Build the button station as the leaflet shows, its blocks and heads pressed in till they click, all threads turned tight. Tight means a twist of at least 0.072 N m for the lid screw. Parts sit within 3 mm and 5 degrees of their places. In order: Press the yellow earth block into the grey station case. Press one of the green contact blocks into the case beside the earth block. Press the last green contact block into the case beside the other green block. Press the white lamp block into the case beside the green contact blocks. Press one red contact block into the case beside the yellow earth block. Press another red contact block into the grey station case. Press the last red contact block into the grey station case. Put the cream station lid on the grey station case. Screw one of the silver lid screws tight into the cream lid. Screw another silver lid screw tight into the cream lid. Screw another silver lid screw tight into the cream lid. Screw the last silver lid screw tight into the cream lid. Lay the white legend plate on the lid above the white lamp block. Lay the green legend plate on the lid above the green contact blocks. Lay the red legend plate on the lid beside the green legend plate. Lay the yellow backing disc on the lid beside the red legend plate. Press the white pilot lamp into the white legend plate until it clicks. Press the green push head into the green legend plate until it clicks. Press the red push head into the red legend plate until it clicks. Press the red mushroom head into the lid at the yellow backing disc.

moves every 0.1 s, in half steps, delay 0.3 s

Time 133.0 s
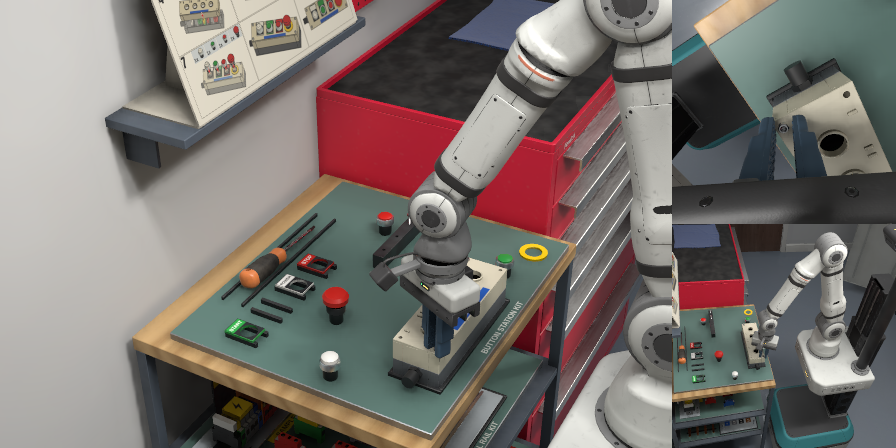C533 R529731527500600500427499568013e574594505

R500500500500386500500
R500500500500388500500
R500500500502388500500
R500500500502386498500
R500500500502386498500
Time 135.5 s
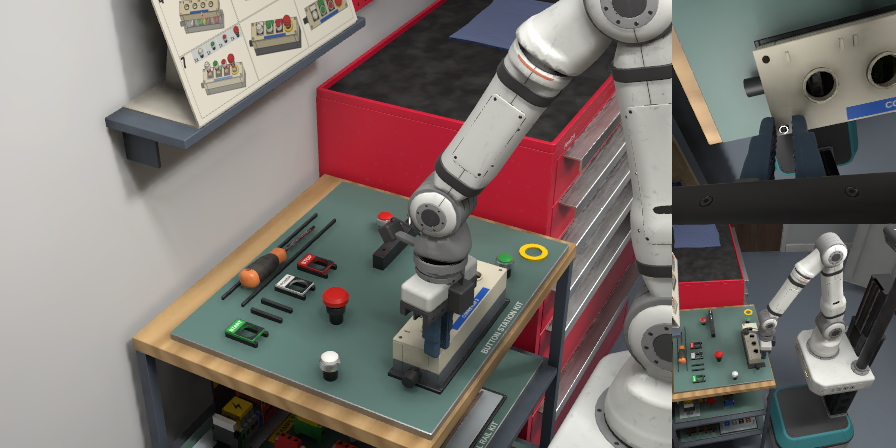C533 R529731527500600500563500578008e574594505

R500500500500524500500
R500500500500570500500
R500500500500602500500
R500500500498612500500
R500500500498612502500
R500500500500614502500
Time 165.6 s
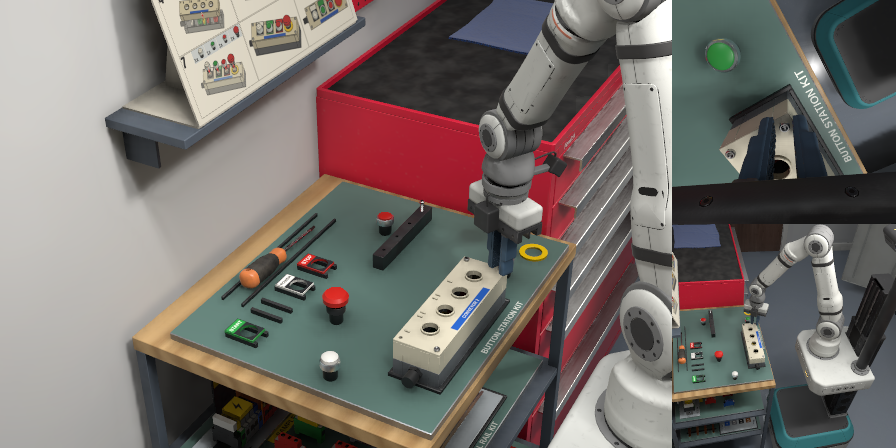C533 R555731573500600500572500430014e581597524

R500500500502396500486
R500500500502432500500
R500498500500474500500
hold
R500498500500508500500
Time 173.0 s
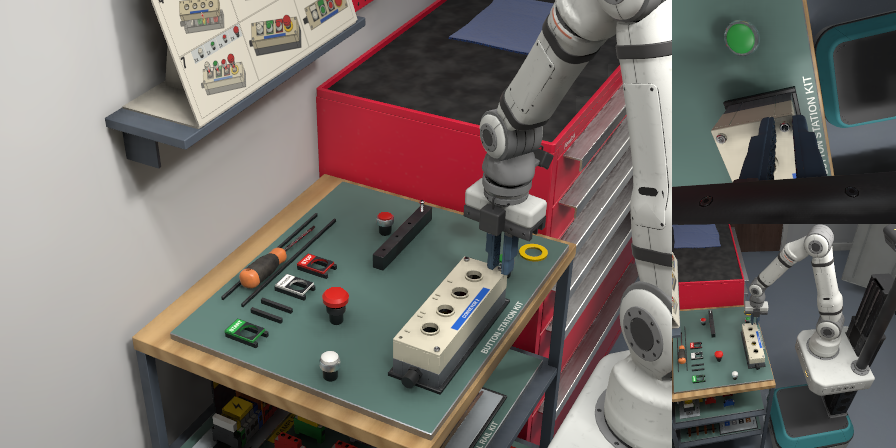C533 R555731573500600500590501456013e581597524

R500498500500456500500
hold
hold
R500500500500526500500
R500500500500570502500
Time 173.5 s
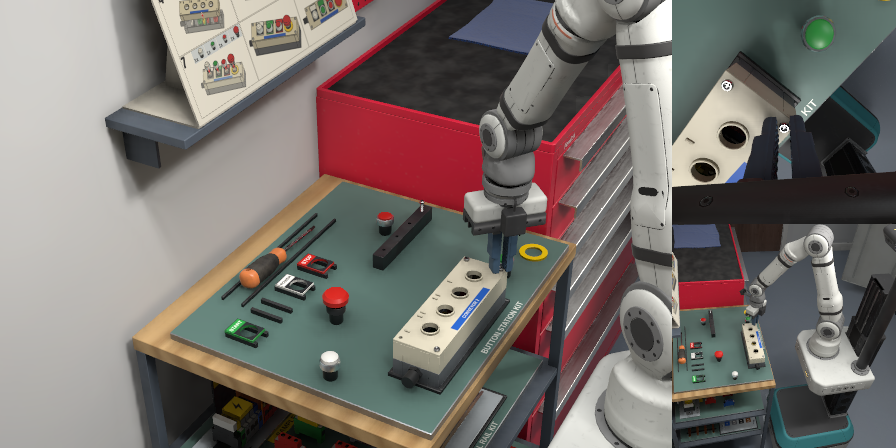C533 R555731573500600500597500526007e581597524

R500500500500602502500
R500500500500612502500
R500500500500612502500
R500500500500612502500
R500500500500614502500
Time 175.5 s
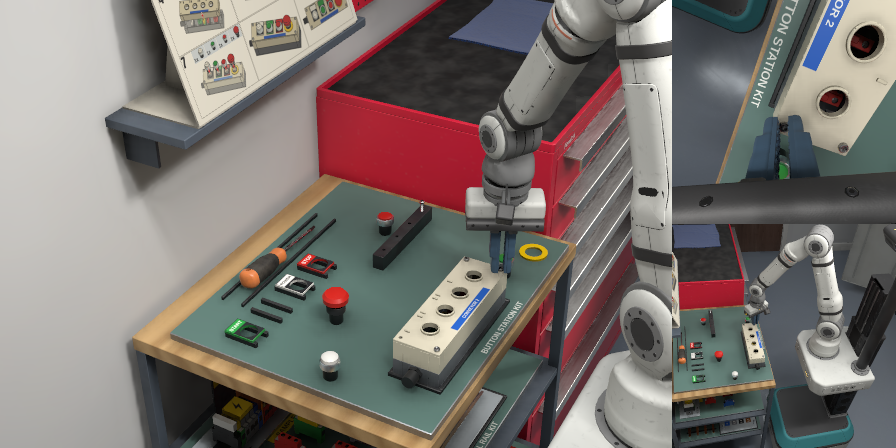C533 R555731573500600501403500526007e580597524

R500500500502614502500
R500500500502612502500
R500500500500612502500
R500500500500614502500
R500500500500614502500
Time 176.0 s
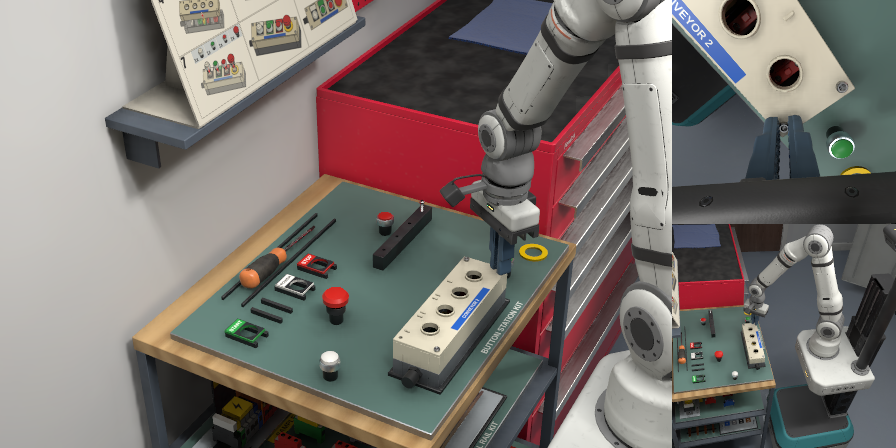C533 R555731573500600500474500597007e580597524

R500500500500612502500
R500500500500588502500
R500500500500544500500
R500500500500512500500
hold
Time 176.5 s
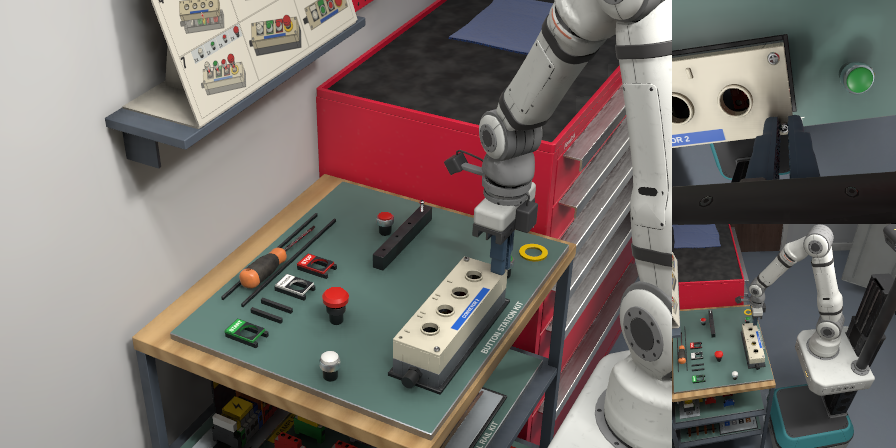C533 R555731573500600500569500572007e581597524

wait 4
R500502500
hold
hold
R500502500500500500510
R500502500500500500507
hold
hold
R500500500
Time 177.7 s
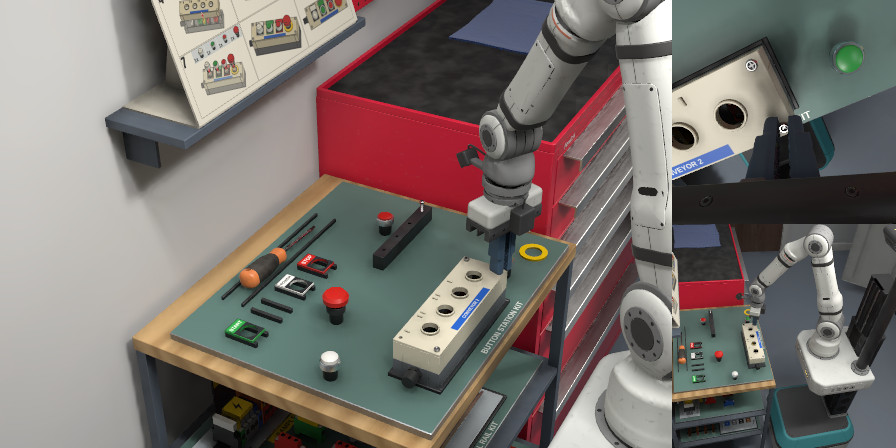C533 R555731573500600500577500564008e581597524

hold
R500500500500476500500
R500500500500432500500
R500500500500400498500
R500500500502388498500
R500500500500388500500
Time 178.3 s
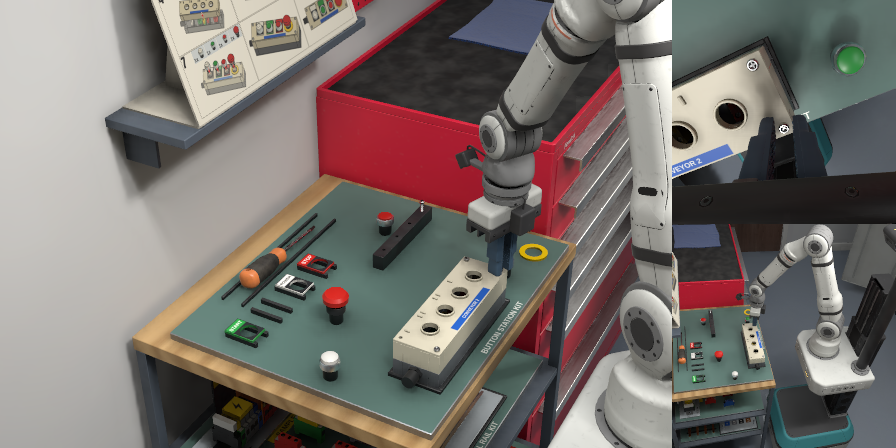C533 R555731573500600500567500574014e580597524

R502500500500388498500
R500500500500388498500
R500500500500388498500
R500500500500388498500
R500500500500388500500
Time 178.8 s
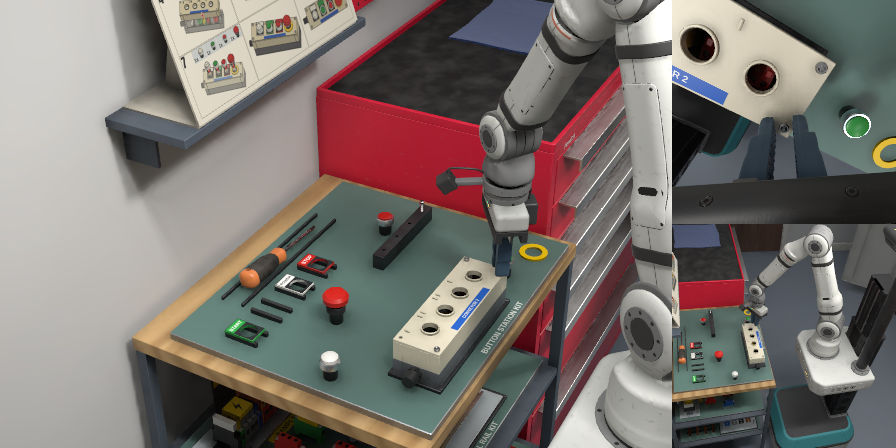C533 R555731573500600501473500596014e580597524

R500500500500388500500
R502500500500388498500
R500500500500388498500
R500498500500388498500
R500500500500388498500
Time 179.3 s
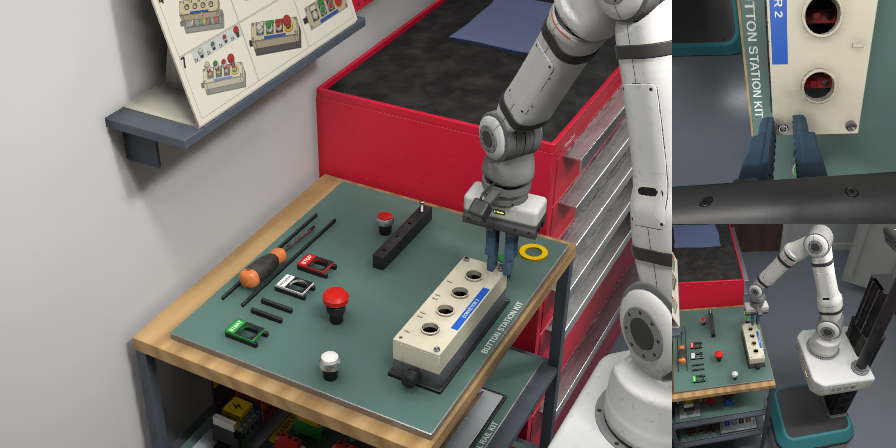C533 R555731573500600500403500526014e580597524

R500500500500388498500
R500500500500388498500
R500500500500388500500
R500500500500388500500
R500500500500388498500
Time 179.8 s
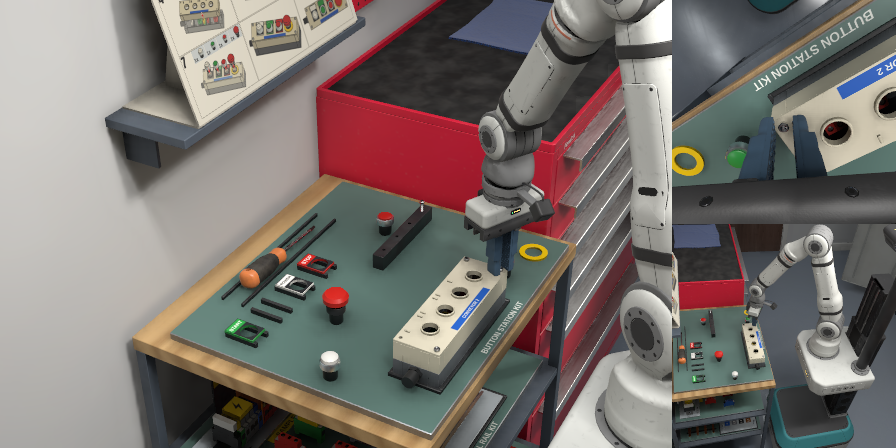C533 R555731573500600501428501430014e580597524

R500498500502412498486
R500498500502456500500
R502500500500488500500
hold
R500500500500526500500
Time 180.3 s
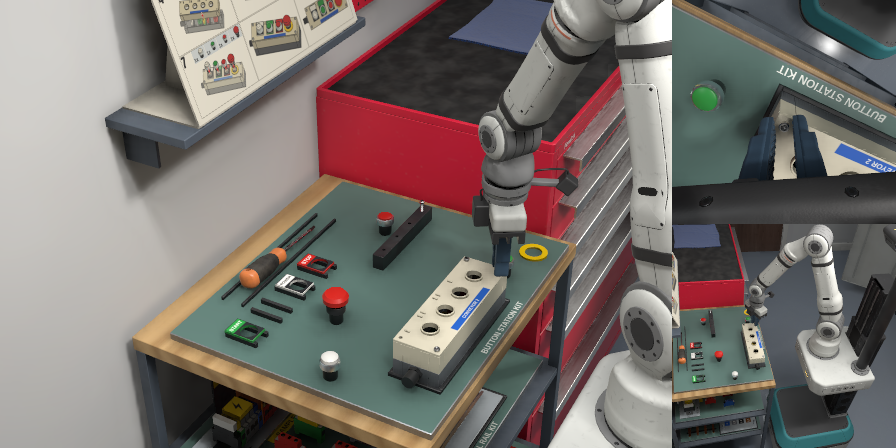C533 R555731573500600501511501401009e581597524

R500500500500570500500
R502500500500600502500
R500500500500610502500
R500500500500612502500
R500500500498612502500
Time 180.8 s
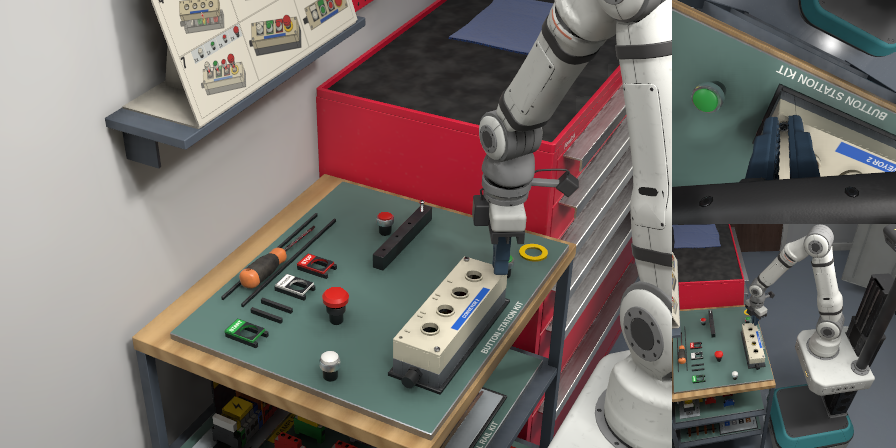C533 R555731573500600501480501402007e581597524

R500500500498612502500
R500500500500612502500
R500500500500612502500
R500500498500612502500
R500500498500614502500
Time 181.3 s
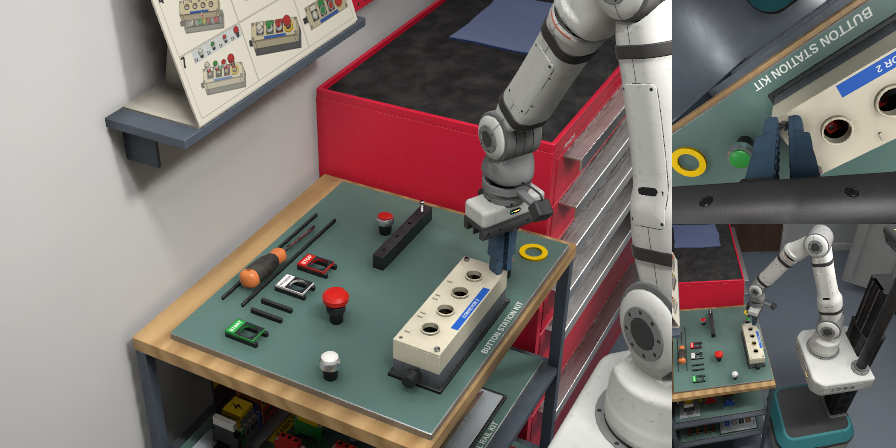C533 R555731573501600501406501467007e580597524

R498500500500614504500
R498502500500612502500
R500502500500612502500
R498502500500614502500
R500502500500614502500
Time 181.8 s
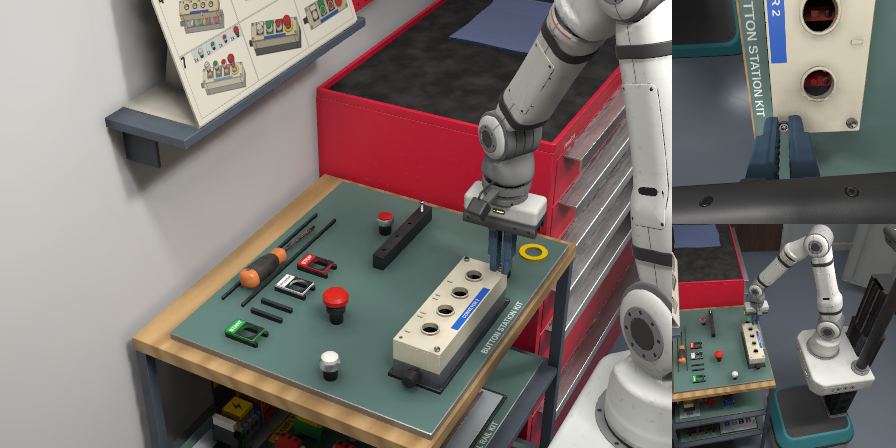C533 R555731573500600500423500564007e580597524

R500502500500612502500
R500502500502612502500
R498502500500614500500
R498502500500614500500
R498502500500588502500
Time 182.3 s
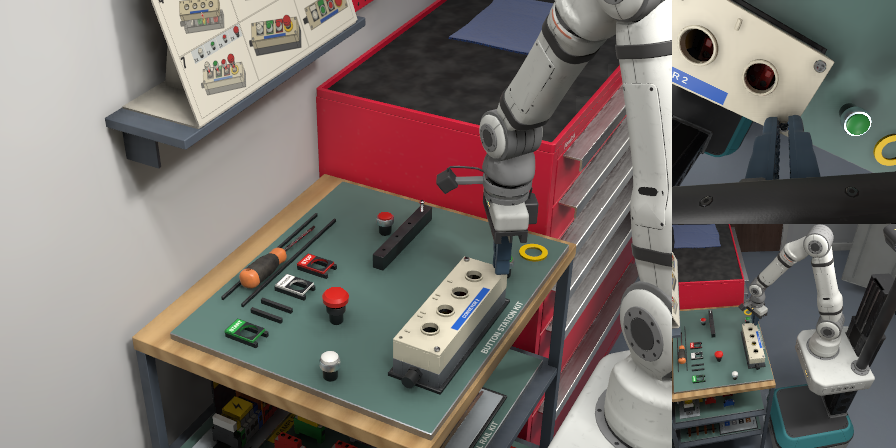C533 R555731573500600500515500599007e581597524

R500502500500544502500
hold
hold
R500502500500500500510
R500502500500500500507
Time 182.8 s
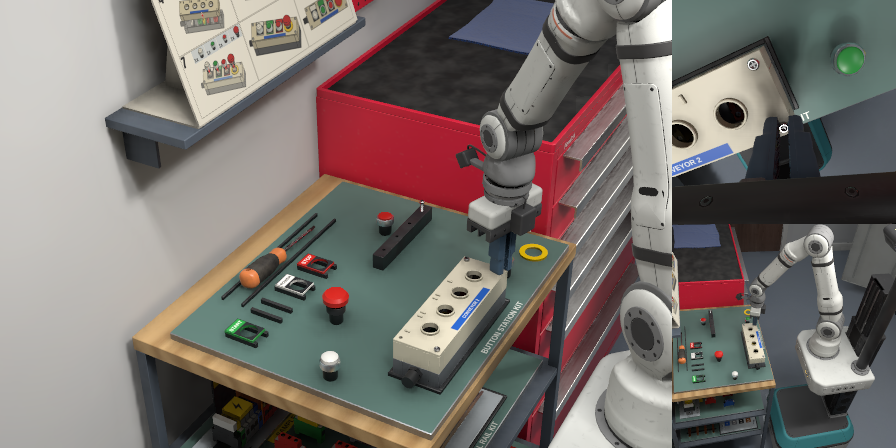C533 R555731573500600500576500565007e581597524

hold
hold
R500498500
R500484502500498500500
R497472508502492500508
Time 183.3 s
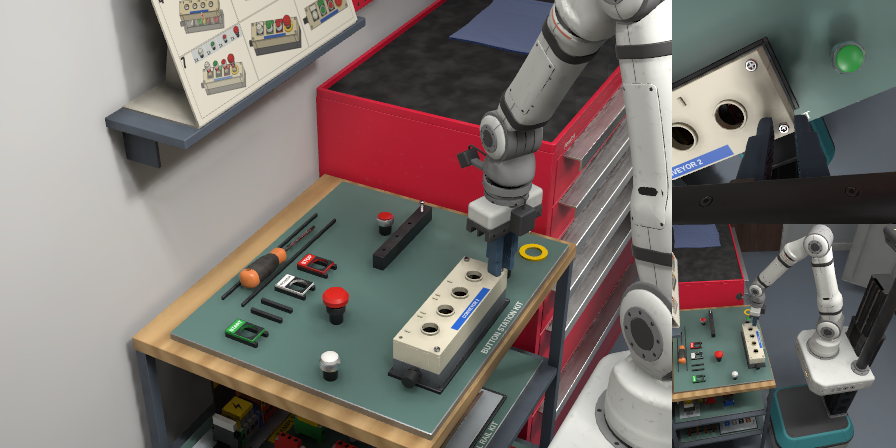C533 R555731573500600500577500564014e581597524

R487478527502468500500
R476494549500440498500
R467506572498414498500
R463510584500398498500
R461510588500392500500
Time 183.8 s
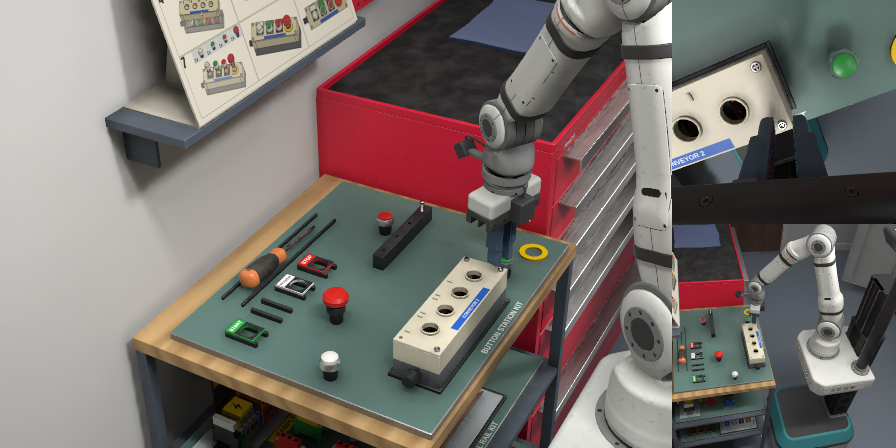C533 R553727577499600501565500576022e580597525

R459510590500390500500
R459510590500390498500
R461508590502390498500
R461508590502390500500
R461510590500392500500
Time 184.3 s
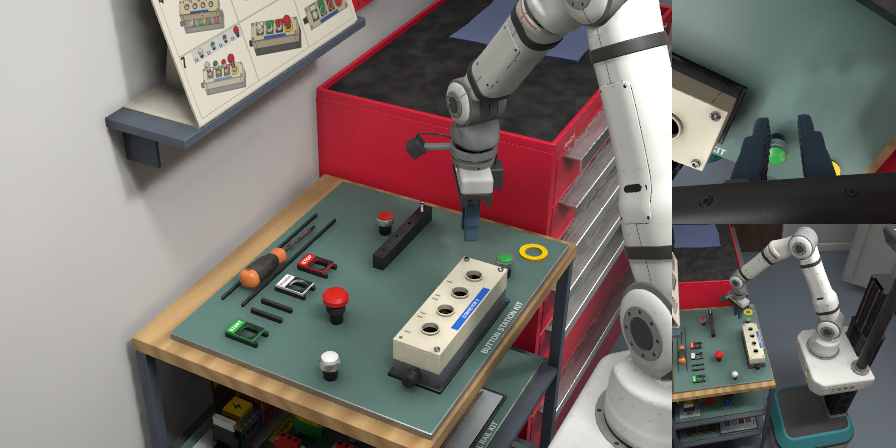C533 R543730600500600500476500597022e572607542

R461510588500394500500
R462508582500398500500
R472506561502422500500
R483504540502450500500
R492502519502474500500
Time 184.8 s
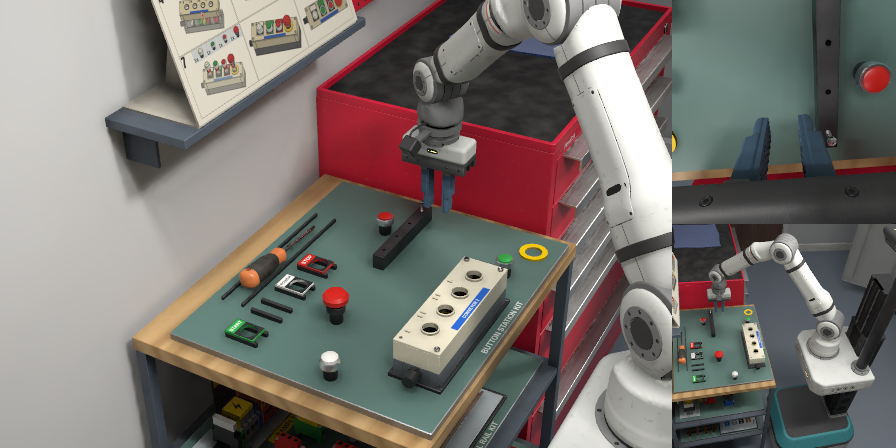C533 R532732623500600500406500533022e565620557

hold
hold
hold
R500512500
R500524500498502500478
